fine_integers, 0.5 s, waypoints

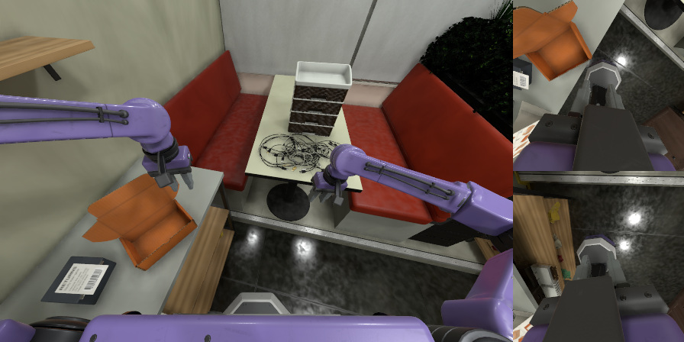R 464 -220 138, 2 14 -99, 1 -99 -14, 32. L 414 211 289, 2 0 -100, 17 -99 0, 32. Base. Camera 128 0 683, 65 0 -76, 0 -100 0
46359,-21971,13845,-30028,-68,-362,3211,41361,21148,28854,-31273,-2694,-359,3211,0,0,0

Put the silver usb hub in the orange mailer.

46392,-21888,13810,-30029,-69,-365,3211,41314,21201,28834,-31270,-2692,-361,3211,-12,-1,3110
